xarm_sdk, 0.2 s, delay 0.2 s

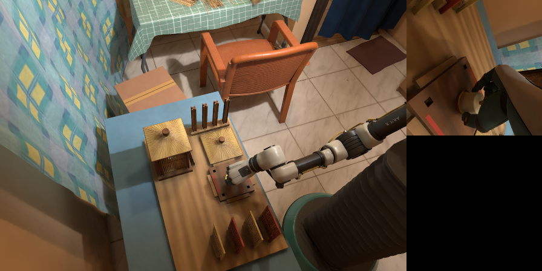R 543 -366 65, 7 -42 -91, 99 15 0, 26, tips 15 18 124, 15 72 126, 6 45 63, -10 43 55, -22 40 53. Base. Camera 844 -23 1100, -23 -47 -85, -91 42 1
arm.set_servo_cartesian([543.4, -366.4, 65.1, 179.8, 25.0, 98.5])
arm.set_gripper_position(226)
arm.move_thumb(14.7, 18.0, 124.2)
arm.move_index(14.8, 72.3, 125.7)
arm.move_middle(6.4, 44.8, 62.8)
arm.move_ring(-9.8, 43.2, 55.4)
arm.move_little(-21.7, 39.9, 53.3)
base.move(0.0, 0.0, 0.0)

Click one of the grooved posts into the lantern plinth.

arm.set_servo_cartesian([544.0, -366.6, 67.1, 179.7, 25.0, 98.5])
arm.set_gripper_position(293)
arm.move_thumb(14.7, 14.0, 124.2)
arm.move_index(14.8, 80.3, 125.7)
arm.move_middle(6.4, 43.8, 72.7)
arm.move_ring(-9.7, 40.7, 62.1)
arm.move_little(-20.9, 38.8, 57.9)
